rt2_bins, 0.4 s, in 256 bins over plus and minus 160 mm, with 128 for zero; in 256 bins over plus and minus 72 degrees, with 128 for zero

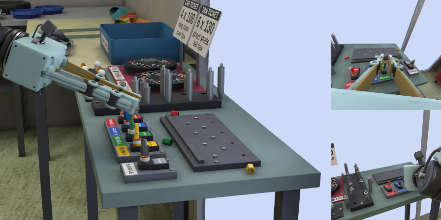R 655 -382 898, -32 -87 -38, -94 34 1, 17. Camera -410 -229 1208, 93 -20 -29, -21 -98 0

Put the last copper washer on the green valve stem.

0 127 130 126 126 127 128 233
